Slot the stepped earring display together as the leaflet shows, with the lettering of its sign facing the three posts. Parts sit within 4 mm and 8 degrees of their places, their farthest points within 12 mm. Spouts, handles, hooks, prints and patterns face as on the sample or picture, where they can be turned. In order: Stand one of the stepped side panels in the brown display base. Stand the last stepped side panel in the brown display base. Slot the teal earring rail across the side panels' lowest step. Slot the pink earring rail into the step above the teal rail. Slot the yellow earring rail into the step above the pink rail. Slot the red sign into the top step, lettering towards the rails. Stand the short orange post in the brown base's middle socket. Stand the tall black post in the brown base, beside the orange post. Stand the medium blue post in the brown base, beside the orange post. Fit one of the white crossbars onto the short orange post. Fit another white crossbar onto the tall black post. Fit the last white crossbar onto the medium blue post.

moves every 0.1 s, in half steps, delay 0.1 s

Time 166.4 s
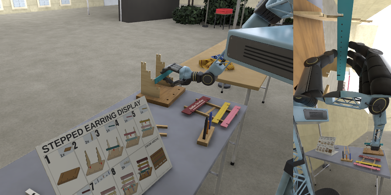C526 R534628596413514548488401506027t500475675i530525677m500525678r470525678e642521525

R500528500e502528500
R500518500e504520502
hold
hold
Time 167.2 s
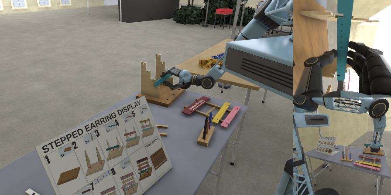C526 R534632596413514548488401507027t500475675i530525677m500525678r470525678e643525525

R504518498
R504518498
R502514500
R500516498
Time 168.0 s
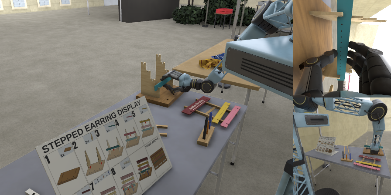C526 R534638596414514549488401507027t500475675i530525677m500525678r470525678e641530524

R500500500500500498500t500515495i500491498m500490497r500490497
Rt500505498i500497499m500497499r500497499
R500498500498500498500t500499500i500501500m500501500r500501500
R500498500498500496500
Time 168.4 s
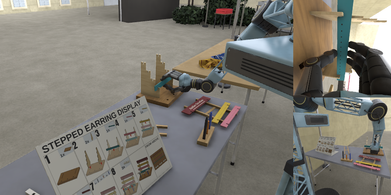C526 R534638596414515548487401507029t500473676i530525678m500525678r470526678e641529525

R498498500496500494500i500501500m500501500r500501500
R498500500496500492500t500500499i500501500m500501500r500501500
R498498502494500490500t500498500i500503500m500503500r500503500
R496498502494500488500t500497500i500503500m500503500r500503500
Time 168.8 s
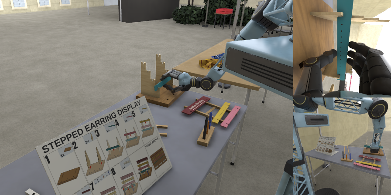C526 R534637596415521548481402510032t500472676i530527678m500527678r470527678e640525525

R498498502494500490500r500502500
R500498500494500490500t500498500i500500499m500501500
R506494496492500486500i500499500
R510490492488500478500t500499500i500500501e498438506
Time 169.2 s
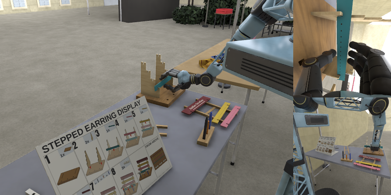C526 R534637596417531547473405515037t500470676i530529677m500529678r470529678e639517527

R514484494482500466500t500499500e506418504
R514480492476500456500
R510480492472498454500e460388502
R502482494474498454500e460408498
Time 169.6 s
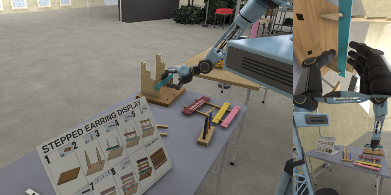C526 R537634594430559539448419529037t500469676i530529679m500529678r470529678e636497527

R504486496480500462500e478440496
R502486500486500474500e498476498
R502496500492500486500e510496498
Re508504500
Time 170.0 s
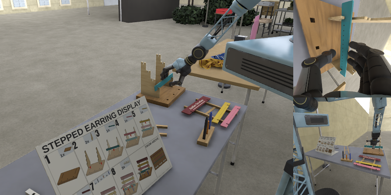C526 R538632594444576532433435537038t500469676i530529679m500529678r470529678e634490527

Re502502500
hold
hold
hold
R498506500
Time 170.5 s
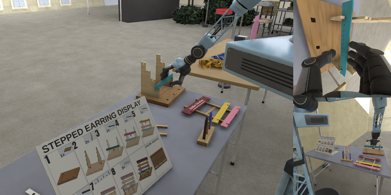C526 R538632594444576532433435537038t500469676i530529679m500529678r470529678e634490527

R496514500
R500514500498502500500e490508502
R506510498e492498500
R506512496i500500499e496502500
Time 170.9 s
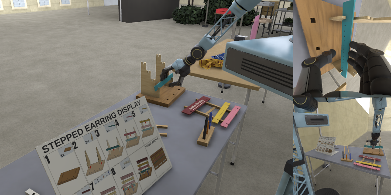C526 R538634594444576532434435538038t500469676i530530679m500530678r470531678e632491527

R504514498i500499499e498510502
R504516498m500498500r500497500e496510502
R502516498m500497500r500496500
R500520498i500498500r500495499
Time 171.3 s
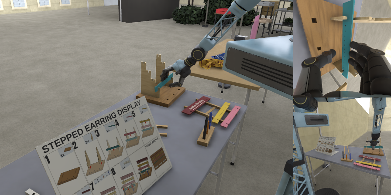C526 R538635594443576532434435537040t500469676i530531678m500532678r470533678e631491527

R500522498498500496500m500496500r500494499
R502526498i500497500m500495500r500493499
R500528498r500492499
Ri500496499m500493499r500491499
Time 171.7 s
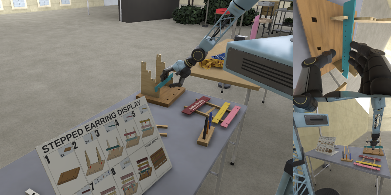C526 R538636594443575533434434536041t500469676i530532678m500533678r470533678e629491527

Ri500495499
R500528496494500494500m500492499r500490499
Ri500494499m500492499r500489499
Ri500494500m500491500r500488500
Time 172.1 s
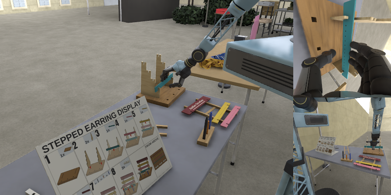C526 R538636594443575533434434536040t500469676i530531678m500532678r470533678e630491527

Rm500491499
R500524496i500493500m500490499r500487499
R500514496r500487499
R500502496m500490499r500487498
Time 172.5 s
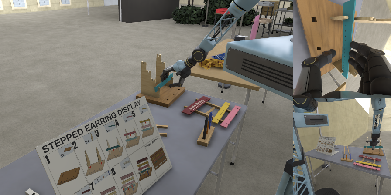C526 R538636594443575533434434536039t500469676i530530678m500531678r470532678e630491527

R504494502i500494499r500487498
R508488508i500496499
R514490522i500501500m500498499r500493499
R518496534i500504500m500503500r500497499
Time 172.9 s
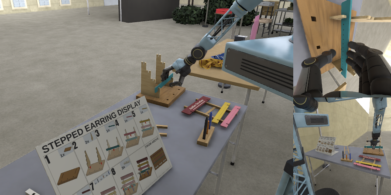C526 R539633595445577532433436537031t500469676i530524678m500522677r470522677e642497526

R522500542498500502500m500506500r500500499
R522498544500500504500i500504500m500506501r500502499
R518506532r500503500
R510514516r500505501
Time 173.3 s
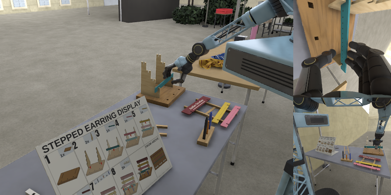C526 R544633604444577531433436538036t500469676i530529678m500528678r470522677e657515523

R504518502m500501500r500506501
R504516498m500501500r500504501
R502516498r500503501
R502518498r500502501
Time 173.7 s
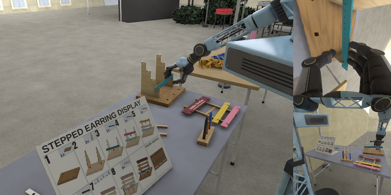C526 R545635605444576532434435537038t500469676i530530678m500530678r470529677e657516522

R500520500
R498524500496500498500i500499500r500499501
R498526500m500496500r500498502
R498530500494500496500r500497502
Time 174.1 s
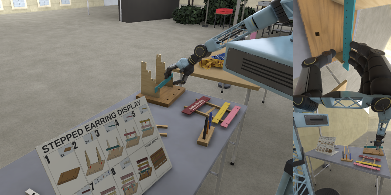C526 R545636605443575533434434537041t500469676i530531678m500533678r470533677e658517522

R496530500i500497500m500494499r500496502
R496530500m500493499r500494502
Ri500496500m500492499
Rm500491499r500493501
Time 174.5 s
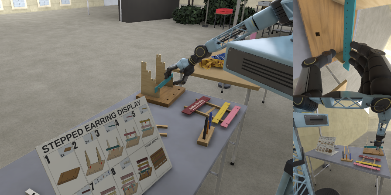C526 R546636605443575533434434536042t500469676i530532678m500533678r470534678e658518522

Ri500495500r500492501
Rm500490499r500491501
Ri500494499m500490498r500491501
R496532500m500489498r500490501
R496536500492500492500
Rm500489498r500490500
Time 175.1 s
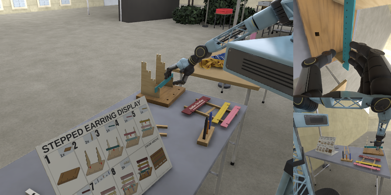C526 R545636605443575534434434536040t500469676i530530678m500532678r470532678e657517522

Ri500495499r500489500
Ri500497500m500495499r500496499
R498522498i500499501m500497500
Rm500497500
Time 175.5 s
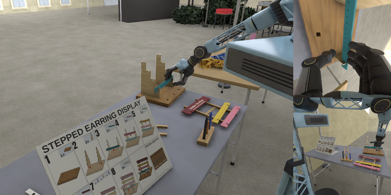C526 R545638605444576532434435537035t500469676i530528678m500527677r470528678e657519522

Ri500499501m500497500r500497500
Rm500497501r500497500
R500508498i500499501m500498501
R504488496498502498500
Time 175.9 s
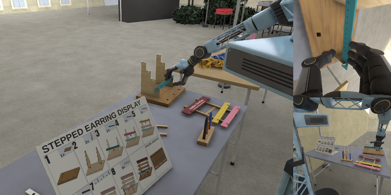C526 R546637604444576532433435537036t500469676i530529678m500528678r470529679e657518522

R508458494t500499500i500501500m500499500r500498499
R512424490500500498500m500500499r500500499
R532432470498500494500m500503500r500503500e518410496
R556472440490500486500e514404492
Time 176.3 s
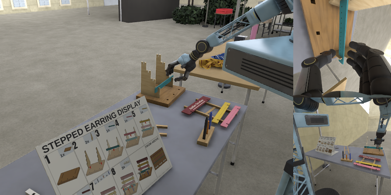C526 R550626601445577532433437538036t500468676i530529678m500528678r470528678e659502522

R573502419486502480500r500503500e508406490
R579512413486502478500e500414490
R581522409484502478500m500501500r500501500
R581524411484502478500
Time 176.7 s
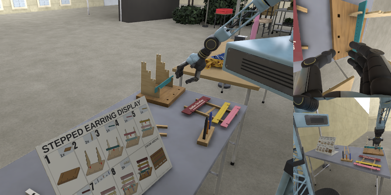C526 R566628584458587525425451545038t500468676i530530678m500529678r470530678e659483520

R579524409484502478500e492444490
R579522409484504476500e494452490
R581524409484504476500e492460492
R581524411484502478500e494466492
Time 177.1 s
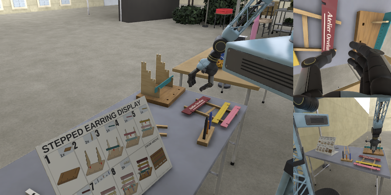C526 R584633565473595516420468551039t500468676i530530678m500530678r470530678e656471518

R579524411484502478500e492472494
R579524409484504476500e490478496
R581522409486504476500e492482496
R581524409486502476500
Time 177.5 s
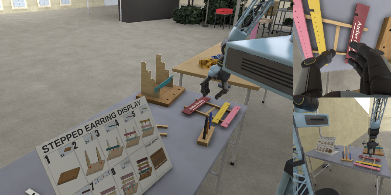C526 R602638546488599507418486556039t500468676i530530678m500530678r470530678e654465517

R577524415486502478500
R571522421486504478500e494498502
R558520436490504482500
R542518452492502488500
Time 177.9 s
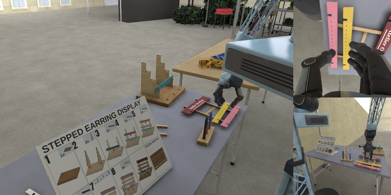C526 R617642530503600499419503558039t500468676i530530678m500530678r470530678e653465517

R524512472494500492500
R510506488
hold
hold
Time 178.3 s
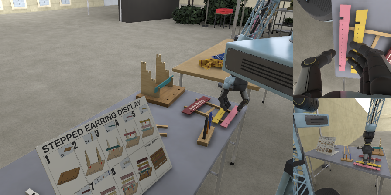C526 R621644526506600496419507558039t500468676i530530678m500530678r470530678e652466518

hold
R500518498
R502536496
R502544496500498500500e506544512
R504544500t500502500i500497500m500498500r500498500e504544512
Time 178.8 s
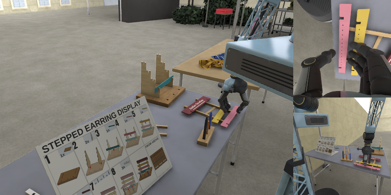C526 R621649526506600496419507558039t500468676i530530678m500530678r470530678e652472520

R502538498t500505500i500494500m500494500r500495500e502538510
R500528500
R498514500t500505500i500494500m500494500r500495500
R500504500t500501500i500494500m500494500r500495500
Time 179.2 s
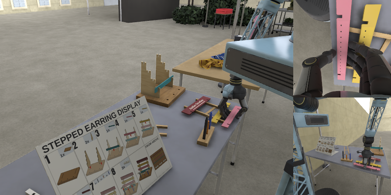C526 R621656526506600496418507557031t500471676i530525678m500525678r470526678e652478521

Ri500499500m500499500r500499500
Rt500509497i500496498m500496498r500496499
Rt500518494i500492497m500492497r500493498
Rt500525491i500488496m500488496r500489497
Rt500523491r500489496
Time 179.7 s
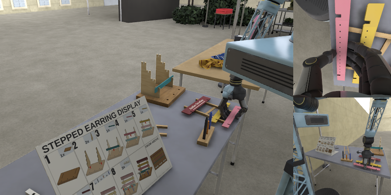C526 R621656526506600496418507557028t500473675i530523678m500524678r470525678e652478521

Ri500488496m500488496
R500498500r500488496
R500478500
R496458502498500502500e506460488
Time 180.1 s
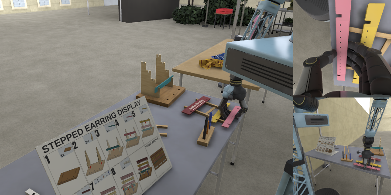C526 R621656525506600496418507557027t500474675i530523678m500524678r470524678e652476521

R482452514496500510500e548468478
R470458526492500518500e584494471
R462462536492500524500e598512467
R446466548494502532500e610538463
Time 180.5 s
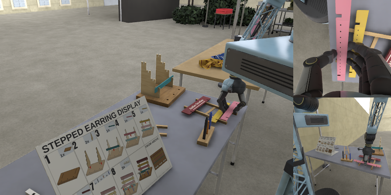C526 R617646529497600493418502557027t500474675i530523678m500524678r470524678e666473515

R428468559496502538500
R420468569502504540500e588564469
R417468573508504538500
R411468573516506536500
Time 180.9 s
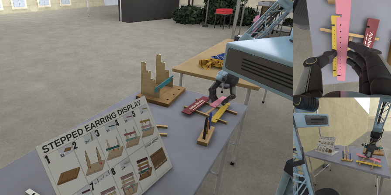C526 R601639542472596492421481558027t500474675i530523678m500524678r470524678e683485509

R410468571520506534500
R412466571522506532500
R413468573524506532500e510548500
R410468571526506530500e498544506
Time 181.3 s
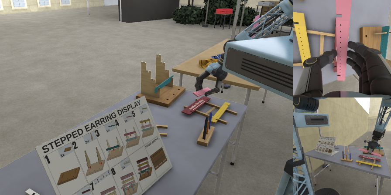C526 R581631558450587506430456556027t500474675i530523678m500524678r470524678e687493509

R410468569528506528500e482536514
R408470569530506528500
R408468571530504528500
R408470571532504528500
